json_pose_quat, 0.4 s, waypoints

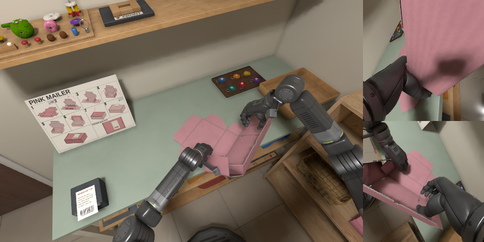R 498 -248 1029, -22 -15 -96, 76 60 -27, 34, tips 15 23 124, 21 71 125, 4 72 125, -12 71 121, -28 74 109. L 491 -45 837, 1 -2 -100, -65 76 -2, 60, tips 15 -9 124, 21 -86 126, 4 -83 125, -12 -85 122, -28 -87 109. Base. Camera 169 130 1640, 58 -13 -80, -28 -96 -4
{"right": {"position": [0.498, -0.248, 1.029], "rotation": [0.069, -0.433, -0.891, 0.117], "gripper": 0.034, "thumb": [0.015, 0.023, 0.124], "index": [0.021, 0.071, 0.125], "middle": [0.004, 0.072, 0.125], "ring": [-0.012, 0.071, 0.121], "little": [-0.028, 0.074, 0.109]}, "left": {"position": [0.491, -0.045, 0.837], "rotation": [0.003, -0.348, 0.937, -0.009], "gripper": 0.060, "thumb": [0.015, -0.009, 0.124], "index": [0.021, -0.086, 0.126], "middle": [0.004, -0.083, 0.125], "ring": [-0.012, -0.085, 0.122], "little": [-0.028, -0.087, 0.109]}, "base": [0.000, 0.000, 0.000]}

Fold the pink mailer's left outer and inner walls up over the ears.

{"right": {"position": [0.459, -0.263, 1.011], "rotation": [0.061, -0.370, -0.916, 0.142], "thumb": [0.015, 0.022, 0.125], "ring": [-0.013, 0.072, 0.121]}, "left": {"position": [0.489, -0.044, 0.831], "rotation": [-0.001, -0.349, 0.937, 0.000], "gripper": 0.061, "thumb": [0.015, -0.011, 0.124], "index": [0.021, -0.087, 0.126], "middle": [0.004, -0.085, 0.126], "ring": [-0.012, -0.083, 0.122], "little": [-0.028, -0.085, 0.109]}}
